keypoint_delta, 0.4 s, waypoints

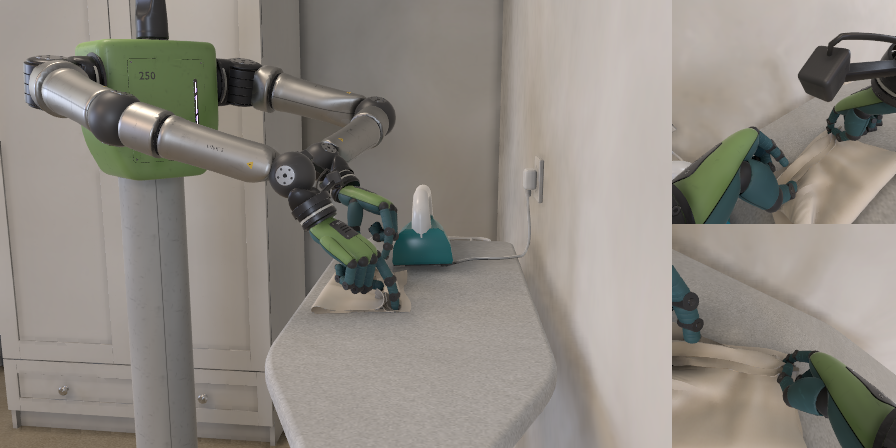R 28 327 1099, 0 100 10, 87 5 -50, 0, tips 33 78 94, 29 109 121, 6 40 64, -10 37 59, -22 38 54. L 64 281 1231, 5 91 -41, -88 23 41, 12, tips 15 -28 124, 15 -66 126, 7 -44 74, -10 -40 66, -21 -39 60. Camera 1219, 0 18 98, 100 1 0

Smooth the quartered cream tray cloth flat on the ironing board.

R510501499499500501499500501t500500500i500501500m500499501r500500500l500500499 L500500500504499498496501502t500500500i500500500r500500500l500500500
